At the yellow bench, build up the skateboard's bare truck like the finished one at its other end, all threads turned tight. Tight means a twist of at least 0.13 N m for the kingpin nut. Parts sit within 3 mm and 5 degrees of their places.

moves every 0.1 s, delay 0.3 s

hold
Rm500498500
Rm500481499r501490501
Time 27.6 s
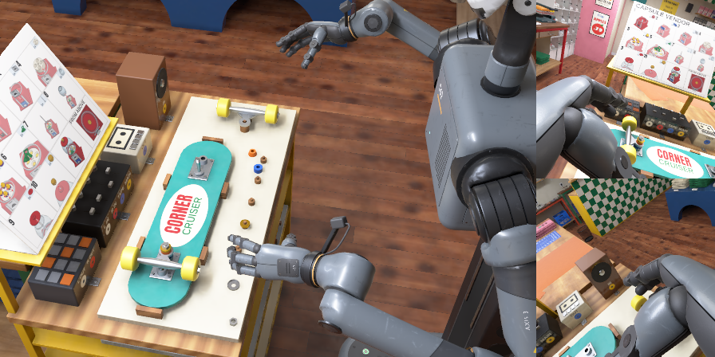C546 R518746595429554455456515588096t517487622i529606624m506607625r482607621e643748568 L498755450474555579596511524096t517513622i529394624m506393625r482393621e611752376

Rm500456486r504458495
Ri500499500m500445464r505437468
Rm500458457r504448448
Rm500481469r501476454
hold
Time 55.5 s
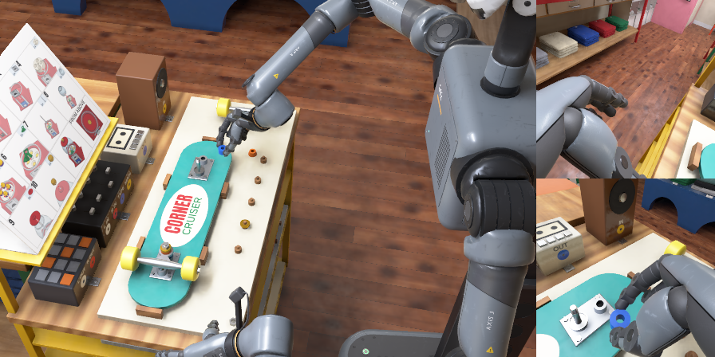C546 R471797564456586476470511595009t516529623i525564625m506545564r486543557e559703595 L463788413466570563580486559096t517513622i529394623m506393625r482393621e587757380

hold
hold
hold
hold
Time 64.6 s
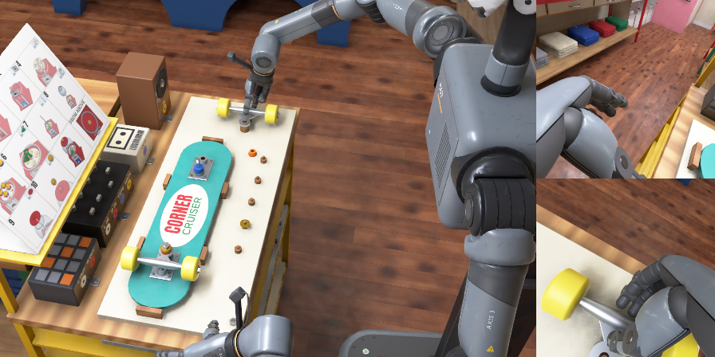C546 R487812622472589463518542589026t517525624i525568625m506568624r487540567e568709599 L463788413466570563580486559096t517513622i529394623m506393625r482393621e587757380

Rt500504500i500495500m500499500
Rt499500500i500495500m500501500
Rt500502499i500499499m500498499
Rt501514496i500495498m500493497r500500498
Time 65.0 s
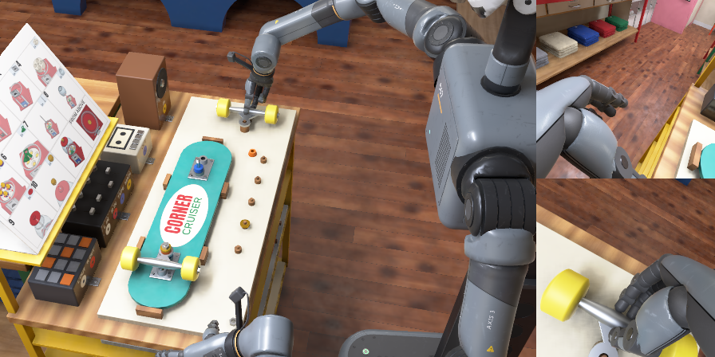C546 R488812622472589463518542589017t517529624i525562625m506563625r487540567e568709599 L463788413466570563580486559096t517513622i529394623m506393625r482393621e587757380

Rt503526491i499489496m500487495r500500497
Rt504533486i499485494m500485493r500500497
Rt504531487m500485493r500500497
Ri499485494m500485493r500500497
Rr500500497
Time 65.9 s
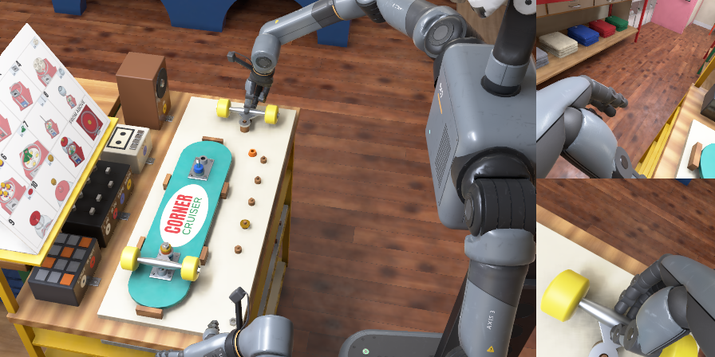C546 R487812622472589463518542589012t517532623i525560624m506561624r487540562e568709599 L463788413466570563580486559096t517513622i529394623m506393625r482393621e587757380

R500487500m500484493r500501498
R500486497t502514494i500495498m500489495r500501499
R497479495t502510496i499493498m500496499
R496477491t500489505i501507503m500507504r500500502
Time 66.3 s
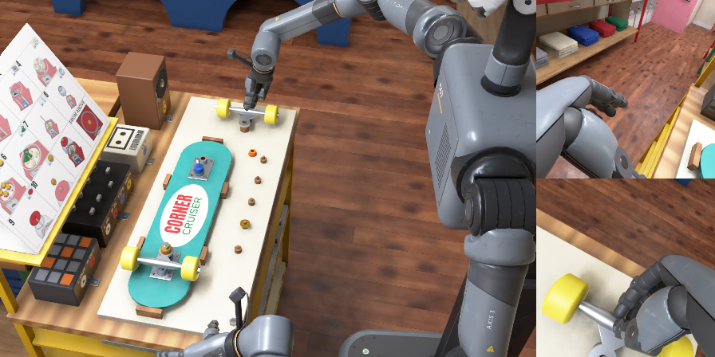C546 R488809623471589464518542589000t517543620i524553621m506559623r487541558e569707599 L463788413466570563580486559096t517513622i529394623m506393625r482393621e587757380

R497485492t500494504i500502502m500502503r500498509
Rt500497504i500500502m500500503
Rt500502501i500497500m500497501
R500500501t500501500i500499500m500501500r500500502
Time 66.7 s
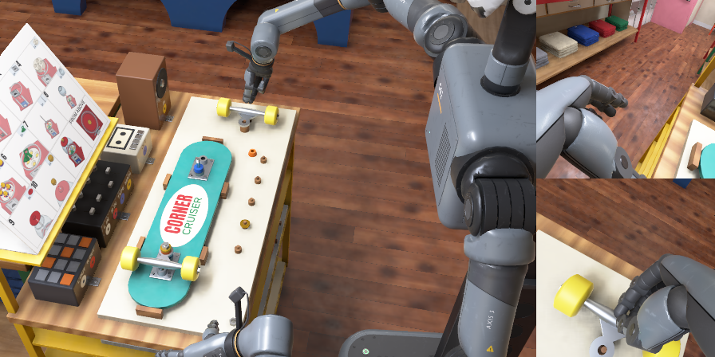C546 R487802620472589464518542589000t517544620i524555623m506553622r487542558e570702601 L463788413466570563580486559096t517513622i529394623m506393625r482393621e587757380

R502498503t500491500i501507500m500509500
R506495506500501500500t500485500i501513500m500515500
R510494511500502500500t500482500i501516500m500517500
R513493515500503500500
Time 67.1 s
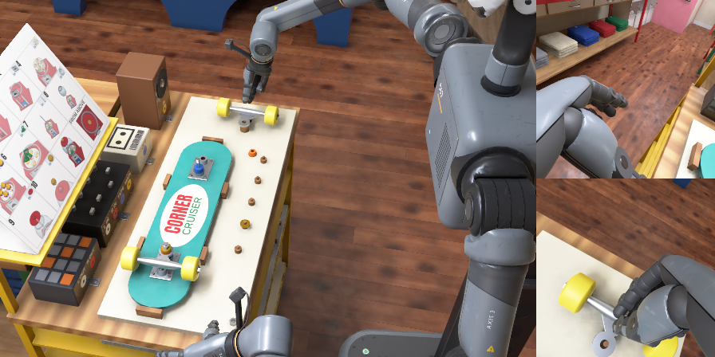C546 R486800620472589463518542589000t517540624i524556624m506554624r487540566e571701601 L463788413466570563580486559096t517513622i529394623m506393625r482393621e587757380

R510499513500503500500
R505509507500502500500
R501513502500501500500
R499512499
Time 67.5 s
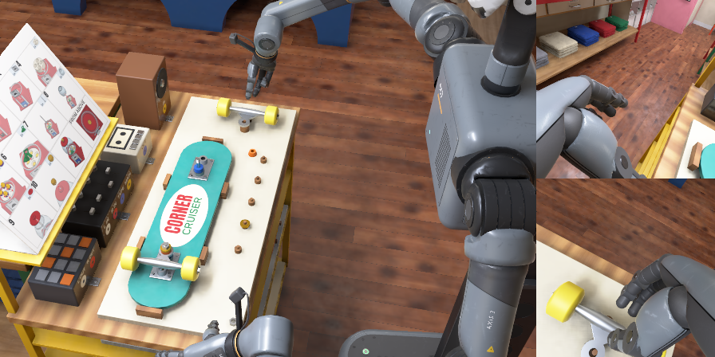C546 R491798625470589464521542588033t517522624i526572625m506572624r487540566e574699602 L463788413466570563580486559096t517513622i529394623m506393625r482393621e587757380

R498507498
hold
R501500500
hold
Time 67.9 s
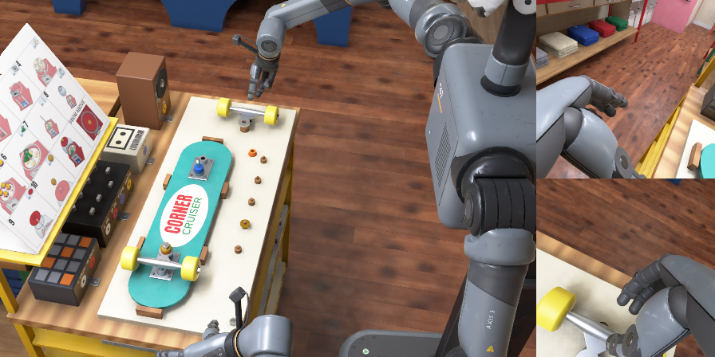C546 R491803626470589465522542588035t517521624i526573625m506573624r487540566e573702602 L463788413466570563580486559096t517513622i529394623m506393625r482393621e587757380

hold
R498504498
R496510495
R495515493
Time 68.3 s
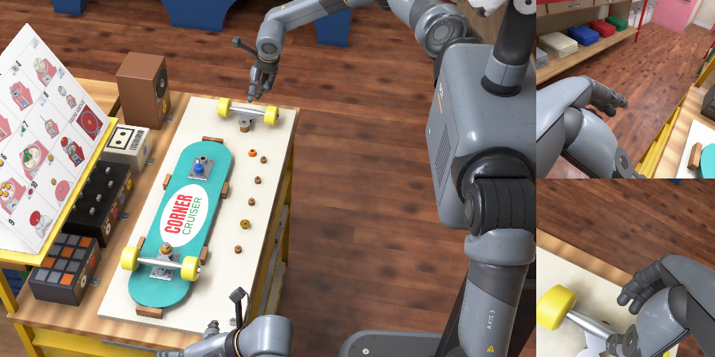C546 R491803626470589465522542588035t517521624i526573625m506573624r487540566e573702602 L463788413466570563580486559096t517513622i529394623m506393625r482393621e587757380

R495516494
R496514494
R496512495
R497509496
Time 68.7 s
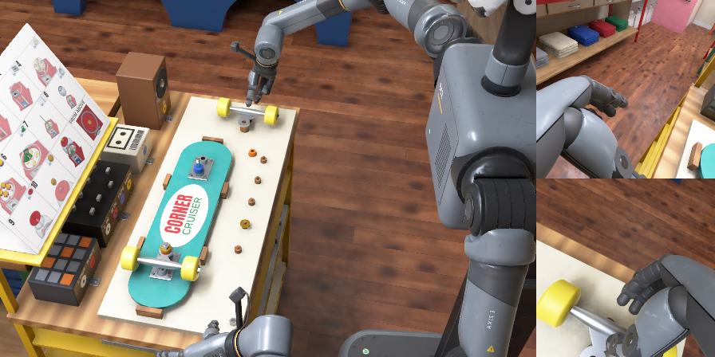C546 R490807624470589465522542588035t517521624i526573625m506573624r487540566e571705601 L463788413466570563580486559096t517513622i529394623m506393625r482393621e587757380

R498506498
R498503498
R499501499
hold
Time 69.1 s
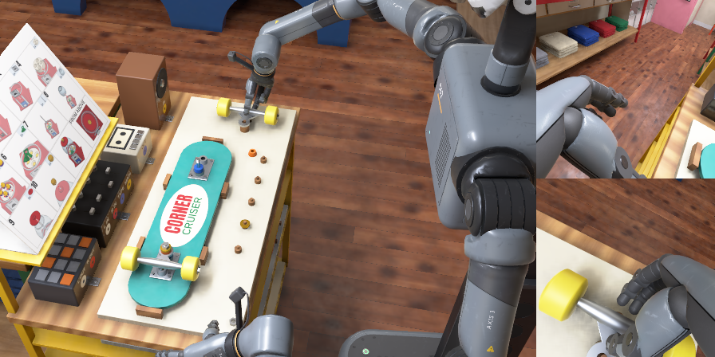C546 R488813622470589465522542588035t517521624i526573625m506573624r487540566e568709599 L463788413466570563580486559096t517513622i529394623m506393625r482393621e587757380

Rt500502500i500499500m500499500
Rt500506500i500495500m500495500
hold
Rt500505500i500495500m500495500
Rt500504500i500495500m500495500
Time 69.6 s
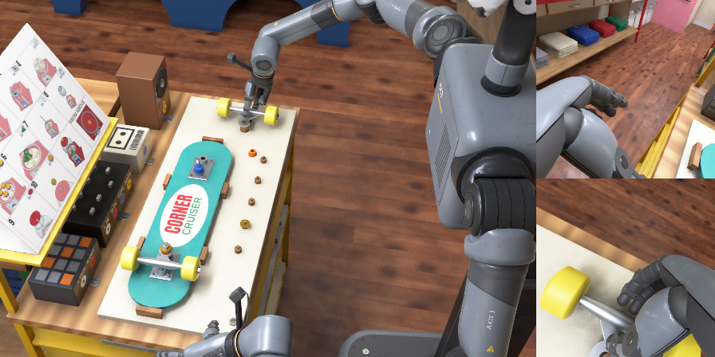C546 R488813621470589465522542588032t517523624i526571625m506571624r487540566e567709598 L463788413466570563580486559096t517513622i529394623m506393625r482393621e587757380

Rt500504500i500495500m500495500
Rt500504500i500495500m500495500
Rt500500499i500495500m500495500
Rt500502499i500499500m500499500
